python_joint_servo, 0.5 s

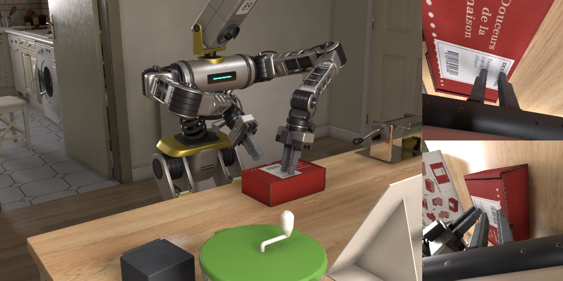R joints 90 15 -109 139 34 -105 32, 351 -34 883, 76 4 -65, -65 -3 -76, 15. L joints 105 17 -116 89 112 -55 -24, 462 -3 860, 2 -27 -96, 100 5 0, 20. Torso joints 338. Base. Camera 1570 -970 1397, -81 51 -29, 54 84 -3
right.servo_j([1.579, 0.257, -1.910, 2.428, 0.598, -1.834, 0.562])
right.gripper.move(0.015)
left.servo_j([1.828, 0.298, -2.020, 1.559, 1.952, -0.964, -0.423])
left.gripper.move(0.020)
torso.move(0.338)
base.move(0.000, 0.000, 0.000)

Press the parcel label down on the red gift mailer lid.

right.servo_j([1.745, 0.788, -1.689, 2.437, 1.164, -1.502, 0.053])
right.gripper.move(0.022)
left.servo_j([1.836, 0.310, -2.036, 1.603, 1.942, -0.947, -0.394])
left.gripper.move(0.037)
